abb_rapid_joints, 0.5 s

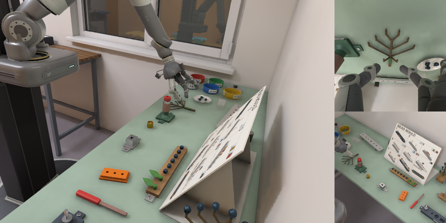R joints -34 43 10 102 -79 39 12, 611 333 66, 51 -12 -85, 22 98 0, 51, tips 0 -38 176, 30 125 157, 0 36 178, -30 125 157. Torso joints 740. Camera 796 -663 494, -22 86 -46, 95 29 9
MoveAbsJ [-34.2,43.4,9.6,102.4,-79.4,39.2,12.0], vmax, fine, tool0;
g_MoveTo 51.0;
Set_thumb [0.0,-38.5,175.8];
Set_index [30.3,124.5,156.6];
Set_middle [0.0,35.9,178.2];
Set_ring [-30.3,124.5,156.6];
Set_torso [740.1];

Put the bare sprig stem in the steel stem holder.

MoveAbsJ [-35.2,46.4,8.1,101.5,-81.7,37.4,15.8], vmax, fine, tool0;
g_MoveTo 50.6;
Set_thumb [0.0,-38.0,175.7];
Set_index [30.3,124.4,156.6];
Set_middle [0.0,36.0,178.7];
Set_ring [-30.3,124.4,156.6];
